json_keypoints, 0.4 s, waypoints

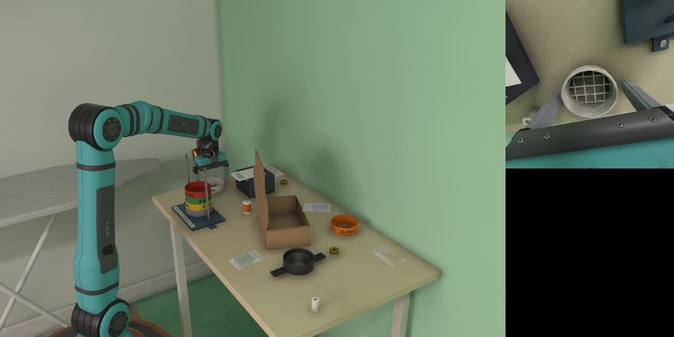R 635 244 25, -1 0 -100, -99 12 1, 110. Camera -273 -1287 870, 54 74 -41, 80 -60 -3
{"arm": {"points": [636.2, 244.7, 145.1, 699.9, 236.3, 24.7, 570.9, 252.2, 25.6]}}

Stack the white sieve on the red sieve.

{"arm": {"points": [636.7, 244.1, 142.8, 687.3, 237.7, 22.2, 583.1, 250.7, 23.5]}}
